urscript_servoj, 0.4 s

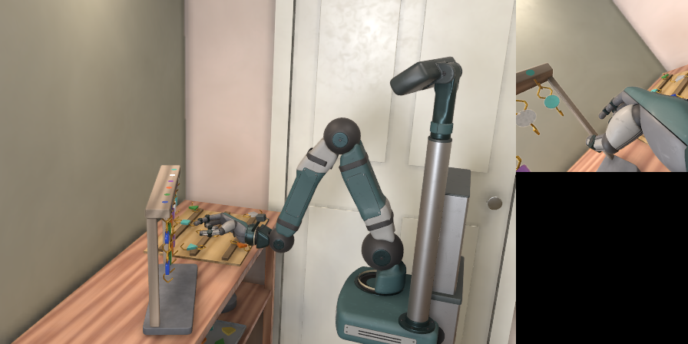R joints -6 17 144 -74 80, 573 90 143, 74 67 -6, 67 -72 17, 23, tips 15 20 125, 15 74 125, 6 43 74. Torso joints 468. Base. Camera -97 1491 798, 32 -90 -30, -94 -34 3
servoj([-0.1050, 0.2961, 2.5075, -1.2848, 1.3972])
rq_move(193)
set_thumb([0.015, 0.020, 0.125])
set_index([0.015, 0.074, 0.125])
set_middle([0.006, 0.043, 0.074])
set_torso([0.468])
set_base([0.000, 0.000, 0.0000])

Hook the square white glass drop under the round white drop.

servoj([0.1376, 0.0944, 2.4376, -0.6489, 0.9915])
rq_move(194)
